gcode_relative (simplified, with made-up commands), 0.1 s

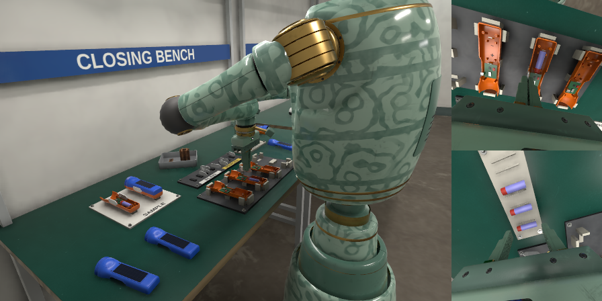R 505 -234 48, 0 1 -100, -100 8 0, 60. L 333 27 62, 0 0 -100, 1 100 0, 1. Base. Camera -124 774 452, 55 -76 -35, -82 -57 -5

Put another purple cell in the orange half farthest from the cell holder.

T1 G91 G1 X-0.2 Y0.3 Z-2.8 A0.0 B0.0 C2.0 S60.0
T2 G91 G1 X0.1 Y-0.1 Z-3.5 A0.5 B-1.7 C0.5 S0.0
